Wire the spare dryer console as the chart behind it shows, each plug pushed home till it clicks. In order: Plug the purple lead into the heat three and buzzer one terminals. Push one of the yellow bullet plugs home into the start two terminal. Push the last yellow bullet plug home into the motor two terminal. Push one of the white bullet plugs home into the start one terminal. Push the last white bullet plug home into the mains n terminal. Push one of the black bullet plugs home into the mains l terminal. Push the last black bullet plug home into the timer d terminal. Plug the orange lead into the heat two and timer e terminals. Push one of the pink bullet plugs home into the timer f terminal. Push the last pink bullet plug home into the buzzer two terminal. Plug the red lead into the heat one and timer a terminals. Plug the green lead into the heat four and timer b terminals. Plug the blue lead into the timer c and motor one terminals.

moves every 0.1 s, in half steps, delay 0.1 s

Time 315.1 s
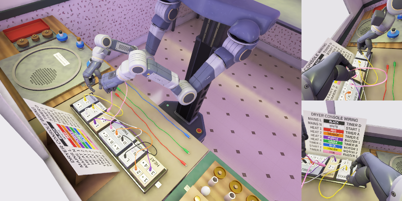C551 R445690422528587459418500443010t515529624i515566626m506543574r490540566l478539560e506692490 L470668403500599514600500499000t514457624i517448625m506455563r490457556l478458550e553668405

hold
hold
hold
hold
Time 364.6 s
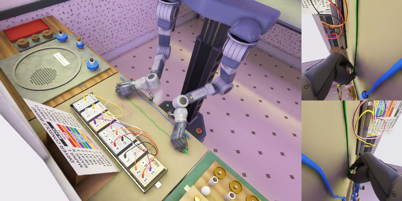C551 R468725453441557558428496431000t514536625i515559627m507543574r490540566l479539559e534699518 L560725360556557440571504570000t514462623i516441624m507456563r490459557l479459552e618698448

Rt502514495m500500497r500500497
Ri503482494m500500497r500500497l501501498
Rm500500497r500500497l501501498
Rt502512496m500500497l501501498
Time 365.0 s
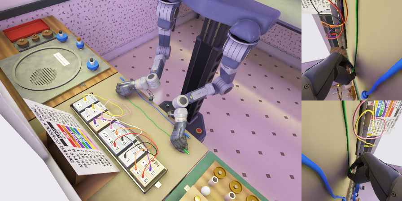C551 R468725453441557558428496431000t514539624i515559627m507544570r490540562l479540556e534699518 L560725360556557440571504570000t514462623i516441625m507455563r490458556l478458551e618697448

Rm500500497r500500497l500500498
hold
R502504505m500500497r500501497l500500498 L503504503
R502502505 L503502503
R500500504m500500497l500501498 L501500503
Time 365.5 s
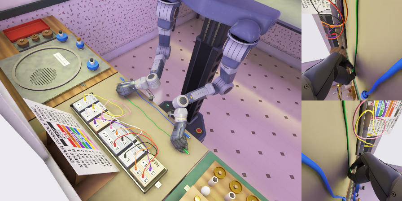C551 R469725453441557558428496431000t514538624i515559627m507544566r490540558l479540553e534699518 L560725360556557440571504570000t514462623i516440625m507455563r490458556l478458551e618697448

R501498503 L501496503
R503492503t501513496m500501498r499501499 L501492503
R504488501t501511497i503485495l500501499 L501488503t501494498i500508497r500499499
R504482500t501508498i502489496r500501499 L499482504t501497500i500504499
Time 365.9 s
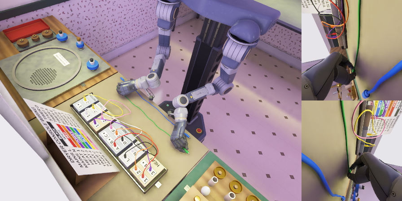C551 R469724454442557558428497431000t514537624i516558627m507544564r490541557l478541552e534699518 L560724361556557440571503570000t514463623i517441625m507455563r490458556l478458551e618698448

R505480498t501508498i502491497r500501500 L498478506t501499500i500503499m500500501r500499501l500500501
R503486497i501492497m500500501r500501501l501499501 L498486506t501498500m500500502r500500502l501501502
Rm500500502 Lt501497499m500500503
Rr500500502l501499502
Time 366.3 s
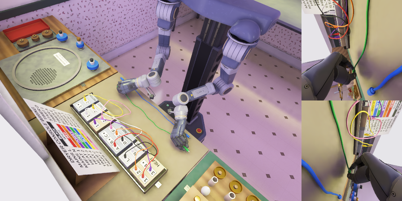C551 R469721453442557558428497431000t514536625i516558626m507545564r490542557l478541552e534699518 L560721362556557440571503570001t515464624i516441625m507456564r490457557l478459552e617698448

hold
hold
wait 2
R500502500
hold
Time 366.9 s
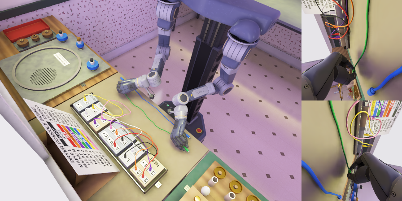C551 R469721453442557558428497431000t514536625i516558626m507545565r490542559l479541553e534699518 L560721361556557440571503570001t515464623i516441625m507456565r490458558l479459553e617698448

hold
R502498501
hold
R501494498497500497500t502510497i501491497 L500496500503496503500t500495499i501504499
R500486496494498493500r500500499 L499488497506492507500
R499474491489498489500l500500499 L495478496511486511500
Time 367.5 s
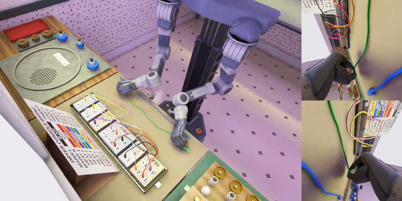C551 R469721453442558558428497431000t514536625i516558626m507545565r490542559l479541553e534699517 L559721361557558442570503571001t515464623i516441625m507456565r490458558l479459553e617698447

R500460485484496485500i501490497 L491468494515478517500i500505499m500500499
R498450478483494483500 L488460491516474519500
R498448473482494480500 L488458491515474521500
R499448471482496480500 L488458491515474521500
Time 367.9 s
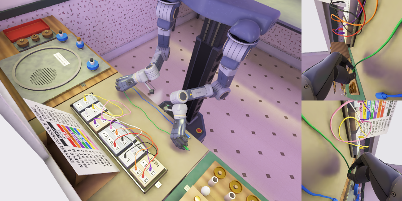C551 R469714449448570549430497429000t515537625i516558626m507545565r490542558l478541552e533699515 L558715360557570457558503581000t515463624i516441625m507456565r490458558l479459553e610699438

R497450469484496481500 L487456490514474523500t500494498i501506498
R497454464484494481500 L483458489512474524500
R498458462482494480500 L481462488510474523500
R497464458482496480500 L481464488510474523500
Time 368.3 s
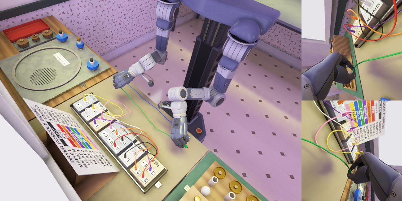C551 R469703441458583537432499426000t515537625i516558626m507545565r490542558l478541552e527699505 L554706359550583475540503591000t514463624i516441625m507456564r490458558l479459553e601699426

R496468455484496481500 L479464487510476523500
R498474452485496479500 L476468486507476525500
R497480449485496479500 L474472485507474526500
R495484448482494480500 L472474484505474526500
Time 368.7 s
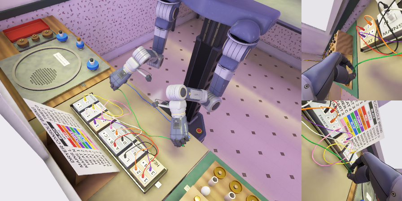C551 R468697430471592525435500424000t515537625i516558626m507545565r490542558l478541552e520697494 L548699356537593490521502598000t514463624i516441625m507456564r490458558l479459553e592696416

R497488449482494480500 L472476484503474525500
R497488447485496479500 L472480484502474527500
R496488447485496479500t500510497m500500499 L469484485500474528500
R496490447485496479500 L467488485498474527500
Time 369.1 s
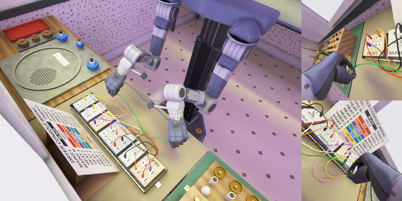C551 R468694417486598513438501422000t515537625i516558626m507545565r490542558l478541552e515694485 L541695352518598499501501600000t514463624i516441625m507456564r490458558l479459553e585692410

R496490447485496479500r500501499 L467488485498474525500
R495490448483496478500 L467488485498474527500
R497490449483496478500 L467488485496474526500
R497490447484496481500 L468490487494474526500
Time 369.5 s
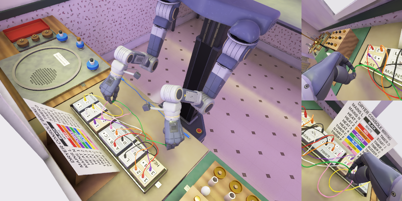C551 R467692404503600501440502420000t514537625i516558626m507545564r490542557l478541552e510689477 L532692349498600500480500598000t514463624i516441625m507456564r490458558l479459553e580690408

R496492447485496479500 L468490487492474525500
R496492447485496479500 L467490487490474524500
R496490447485496479500t502512496i502489497 L467488487488474525500i501505499r500500499
R496490447487496480500t502514496i502487496m500500499l500501499 L468490489488474525500
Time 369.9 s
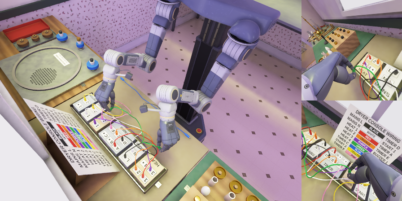C551 R467691391519598490444503418000t514537625i516558626m507545564r490543557l478541552e507684471 L524690345479598492461499592000t514463624i516441625m507456564r490458558l479459553e576688408

R495492448487496478500t502515495i503485495r499500499 L468494489488474523500
R496492447486496477500t501513496i502487496 L466500488487474523500
R496494447485498479500t502514495i503485495m500500499 L466510488485474522500e493498501
R497502449487498480500t502516494i502483494r500501499 L471520491485476520500
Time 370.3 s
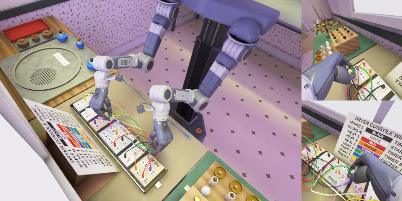C551 R466689378537591482447504415000t514538625i516558627m507545564r490543557l478542551e503678464 L516689341465591477443499582000t514463623i516441625m507456564r490458557l479459553e573687410

R498514452490498481500t502517493i502482493 L481530493486478518500
R497528460492498488500t502518494i502481493 L488536497490484513500
R500542474496500494500 L495540502495492507500
R501550487t503517494 L499538502
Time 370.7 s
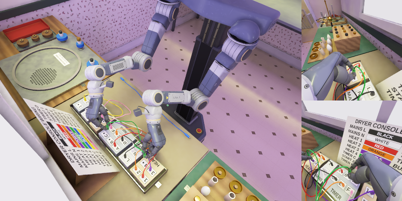C551 R466692367549584476449505414000t514538624i516558626m507545563r490543556l478542551e501672459 L510695339459583463431498572000t514463623i516441625m507456564r490458557l479459553e574689412

R501548496t503515494i503484494 L501536503
R502544501t502510496i502488496 L502532501
R501536503t502509497i502490497 L502526501
R501524503m500500501r500499501 L501518503t502495499i501507498
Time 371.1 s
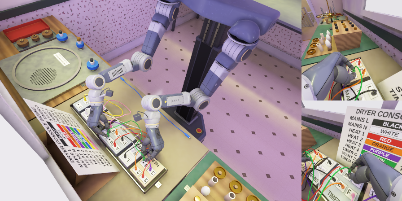C551 R466703365550583475449505414000t514537624i516558626m507545563r490543556l478542551e501673460 L510704339458582462430498572000t514463623i516441625m507456564r490458557l479459553e576690414

R501514503i501491497 L501510503
R501506503l501499501 L502504501
R501502503
hold
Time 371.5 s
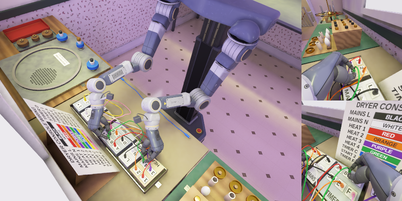C551 R466707365550583475449505414000t514537624i516558626m507545564r490542557l478542551e501674461 L510707339458582462430498572000t515463624i517442625m507456564r490458557l479459553e577691414

hold
L501498503
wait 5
R503496503
hold
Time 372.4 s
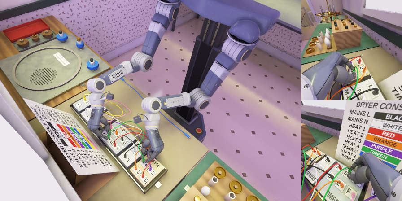C551 R465707365550583475449505414000t514537624i516558626m507545564r490542557l479541552e501674461 L510707339458582462430498572000t515464624i517442625m507456564r490458557l479459553e577691414

hold
hold
R504502501495498502500 L502502501500498500500
R503504503490498504500 L501504498498498499500
R503504503492500503500 L500504500
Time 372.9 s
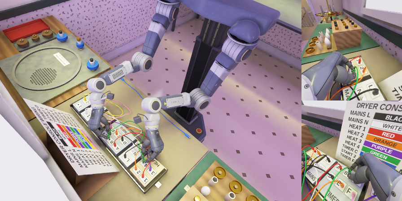C551 R466707365549583474450503414000t514537624i516558626m507545564r490542557l479541552e502675461 L510707339459582462430498571000t515464624i517442625m507456564r490458557l479459553e577691414

R501504503 L502506501
R502506501 L502508501
R501506503 L502506501
R501504503 L502506501
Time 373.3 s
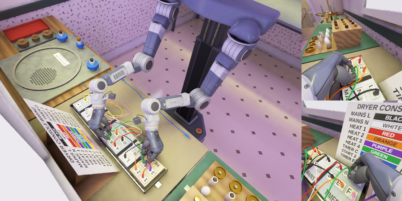C551 R466708365548583472450500414000t514537624i516558626m507545564r490542557l479541552e503676462 L510708338459582461430499571000t515464624i517442625m507456564r490458557l479459553e577691414

R501506503 L502508501t500493498i500507498l500499499
R502508501 L502508501t501492497i501509497m500500499
R502508501t502511497i502490497 L502508501t501490497i501510497r500499499
R502508501t502513496i502488496l500501500 L501510503t501488496i502512496l500500499
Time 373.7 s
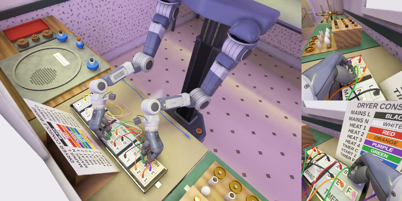C551 R466709365548583471450499414000t514537624i516558626m507545564r490542557l479541552e503676462 L510709338459582460430499571000t515463624i516442625m507456564r490458557l478458552e577691415

Rt501514495i502487496m500500499r500501499l500501499 L501510503t501487496i502513495m500499499
Rt501515495i502485495 Lt501486495i502514494r500500499
R504508501t501517494i503483494
Rt501518493i503481493 L500508500i502514495
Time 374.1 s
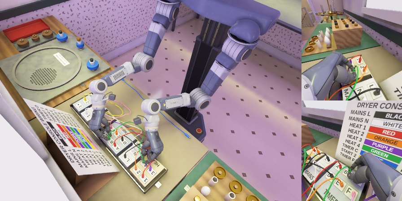C551 R466710365548583471449499414000t515538624i516558627m507545563r490543556l478542551e503676462 L510709339459582460430499571000t516463624i516443625m507455563r490457556l478458551e578691415

hold
Rt501517494 L502508501
Ri503482493
R503506503t500508498i501491498 Lt500488496i502512496m500501501r500500501l500500501
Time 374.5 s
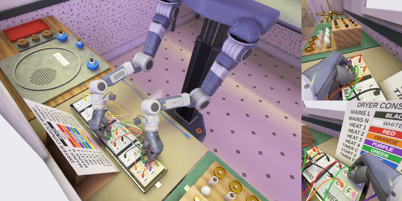C551 R466710365548583471449499414000t515538624i516558626m507545563r490543556l478542551e503676462 L510710339459582460430499571000t516463624i516443625m507455563r490457556l478459551e578691415

R503504503t500500499i500501500 L502504501t500496498i501504498m500500502r500500503
Rt500499500i500502500 Lt499504500i499497500m500503507r500502507l501502505
R504502501t500497500i500503500 L500502500t499506501i499494501m500501506r500502508l501502507
R503496499t500496500i500503499 L500498500t499507501i499494501
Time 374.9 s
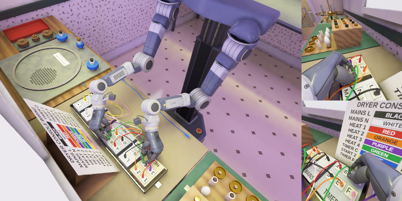C551 R466710366548583471449499414001t515537624i515560627m507545563r490543556l478542551e503677463 L510710338459582461430499571000t516464623i516442625m507456565r490458559l478459552e578691415

R502490501t500493500i499505499m500499503r500499502l500499502 L501492503i499495501m499500503r500501503
R504486501i499503499m500500504r500498504l501498503 L501486503t500502500i499496500r500500502l500500502
R504482501t500497500i500501500m499499508r500498507l501498505 L500482500m500500502
R503482499i500499500l500499503 L500484500t500499500m500500502r500500501
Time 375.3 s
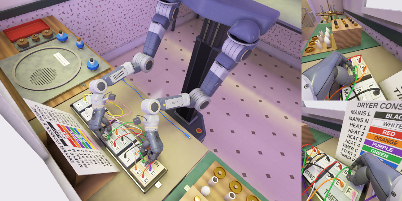C551 R466709365548583472450500414008t515531624i515565626m507544565r490542558l478541553e503676462 L510709339459582461430499571009t515470624i515437626m506457571r490460565l478461559e577691415

R502488501m499501504 L500488500i500498500m500500502
R502494501m500500502r500500502l500500502 Lm500500502
Rm500500502r500500502 Li500499500
Rm500499503r500500502
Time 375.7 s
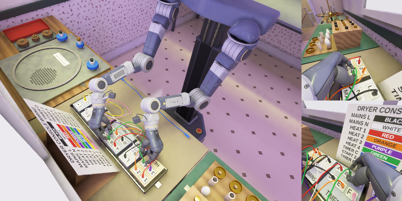C551 R466706365548583472450500414009t515530624i515564626m506544571r490541563l478540556e503676462 L510706338459582461430499571009t515470624i515435625m506457573r490460566l478461559e576691414

R501498503m500500502l500500502 Li499500500
Ri500497500m500500502r500499501l501499502 Lt500499500
Rt500505500i501493500 L502498501t500495500i500504500
R500500500 L503498499i500505500
Ri501493499 Lt500495500i501505500
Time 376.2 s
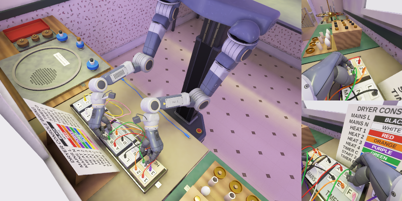C551 R466706365548583472450500414006t515531624i515561626m506544574r490540566l479539559e503676462 L510706338459582461430499571007t515468624i515436625m507457574r490460566l478461559e576691414

Rt500504500i501493500 L502500501t500495500i501505500
Rt500504500 Lt500496500i501505500
R501500503t500504500i501495499 Lt500496500i500505500
Rt500502499i501495498 L502500501t500501500i500505500
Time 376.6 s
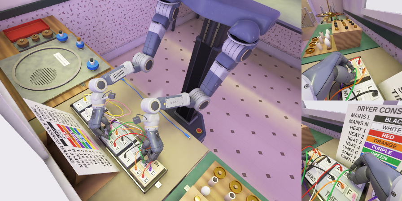C551 R466706365548583472450500414000t515536625i516555627m506544574r490540566l479539559e503676462 L510706338459582461430499571000t515463625i516442626m507457574r490460566l478461559e576691414

Rt500509498i501490497m500500498r500501498l500501499 Lt500497499i500503499
Rt501514496i502487496m500500497r500500497l500500497 Lt500493497i501507497m500500499r500500498l501500499
Rt501515496l501500497 Lt501486496i502511496m500500497r500500497l501500497
Rt501516495i502487495m500500497r500500497l501500497 L501500503t501486496i502512496
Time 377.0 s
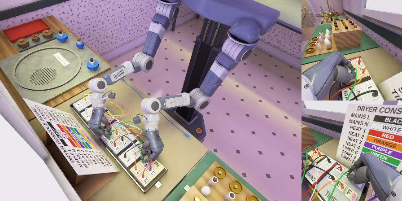C551 R466707365548583471450500414000t515534625i517551625m506544573r490540564l479539558e503676462 L510706338459582461430499571000t515463625i516445626m507457574r490460566l478461559e576691414

Rm500500497r500500497l501501497 Lm500500497r500500497
Rm500500497 Lm500500497r500500497l501500498
Rm500500497r500500497l500500498 Lm500500497l501500498
R500502500m500500497l500500498 Lm500500497r500500497l500500498
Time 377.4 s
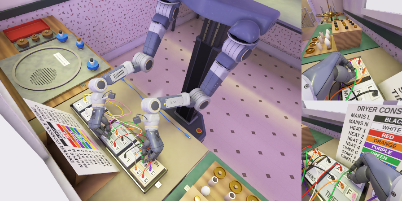C551 R466706365548583472450500414000t515536625i517552626m506544569r490540561l479540554e503676462 L510706338459582461430499571000t515461625i516445626m507457570r490460562l479461556e576691414

L501502503m500500497l500500498
R501506498m500500497r500501498l500501498 L500506504
R501512498 L500512504m500500497r500499497l500499498
R502518501 L501518503
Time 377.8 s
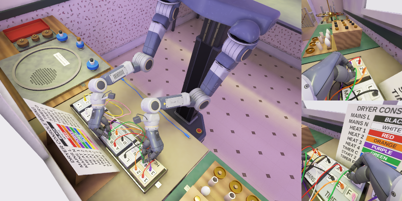C551 R466707364548583471450499414000t515536625i517552626m506544566r490540559l479540552e502675461 L510707338459582461430499571000t515461625i516445626m507457566r490460560l479461554e577691414

R503522503m500501498r499501498l500501499 L502524501
R503524503 L500526500m500499498r499499498l500499499
R504524501 L500524500
R504528501r500502499l500501500 L502526501
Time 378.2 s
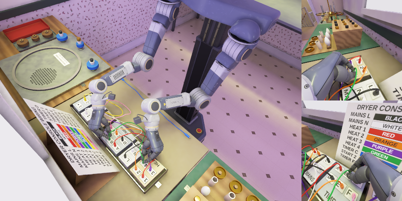C551 R466708364548583471449499414000t516536625i517552626m506545563r490541556l479541551e502675462 L510708339458581460430499571000t516461625i516445626m507456564r490459557l479459552e577691415

Lm500499499r500498499l500499499
hold
hold
R503516503502500501500t499514495i502487495 L502516501503500499500t499489496i501510496m500500501r500500501l500500501
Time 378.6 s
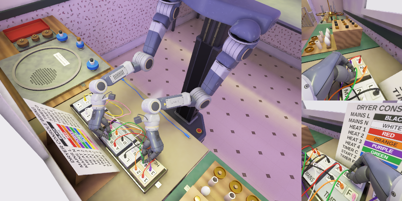C551 R466708364548582470449498414000t517536625i517552626m506545563r490543556l478542551e502675461 L510708339458581459430499571000t517461625i516445626m507455562r490457556l478458551e577691415

R501508503t499507497i501496498m500499503r500499502l501498502 L502508501t498496498i500503498m500500503r500502504l501502502
R502504501500500500500t498498499i499507500m500500506r500498506l501497504 L502504501500500500500t498505499i499495499m500503507r500504505l501502506
R501500503t498494500i498513500m500498509r500498509l501498507 L501500503t498509500i499490500m500502509r500502508
R501498503t498494500i498514500m500498506r500498507l500499506 Lt499510500i499490501m500501505l500501503
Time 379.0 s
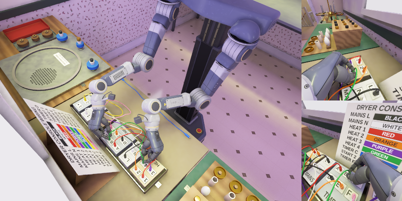C551 R466708364548582470449498414000t517534624i516554625m506544567r490541559l479540554e503676462 L510708339458581459430499571000t516464624i516443625m507456567r490460560l479460555e578692415

R502496501t498494500m500499504r500499505 L501496503t499508500i499491501m500500502r500500504l500500502
R500488504i500503500m500500502r500500502l500500502 L505490504t500503500i499494500m499500502r500500502l500500502
R494480510t500499500r500500501 L508484507i499495500
R484466517t500501500m500501502 L513476512t500499500r500500501
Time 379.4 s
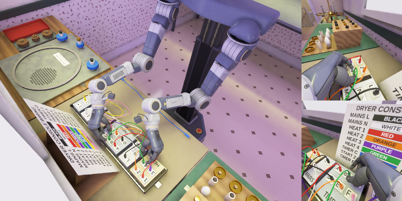C551 R465707365548582470449498414011t515528624i515565625m506543573r490540566l479539559e503676462 L510707339458581459430499571012t515472624i515434625m506457572r490460565l478460558e578692415

R480454522m500501501 L517468516m500500502l500500501
R487450533501500503500 L520464519501502498500i500500501
R496452543502500505500 L520464519504504495500i500503500
R504462553506502511500 L519462516508512490500l501501501
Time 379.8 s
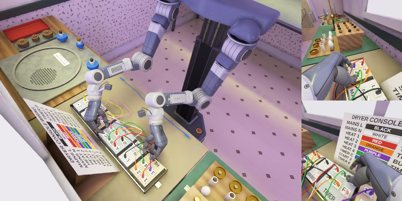C551 R461697371546583470449498414010t515529624i515565626m506544574r490540566l479539559e501676463 L514701342458582460431499572012t515471624i515431626m506457574r490460566l478460559e579693416

R510472560510504517500 L520462515512520486500
R514484562513504520500 L526470517515524480500
R513492564513504520500 L529478520515526478500i500501500
R511498563513504520500 L532488523513526477500
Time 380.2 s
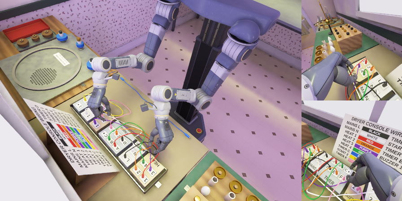C551 R463692384534591476446497416010t515529624i515565626m506544574r490540566l479539559e505682469 L519694347464590475442500582011t515471624i515434626m506457574r490460566l479461560e579692415

R511502565515504521500 L533494524512526477500
R511506565515504521500 L533500526512526477500
R511506565515504521500 L533504526512526475500
R511506563515504521500 L533506526510526474500
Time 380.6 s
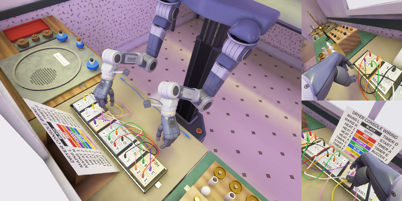C551 R464693399517597485444497417010t515529624i515565626m506544574r490540566l479539559e509689476 L527693353477597490460500592011t515471624i515435626m506457574r490460566l479461560e581692414

R511508563515504521500 L532506528508526475500
R511508565515504521500 L532508528506526474500
R511508565515504521500 L532508528504526474500
R511508563516506519500 L532508528504526474500
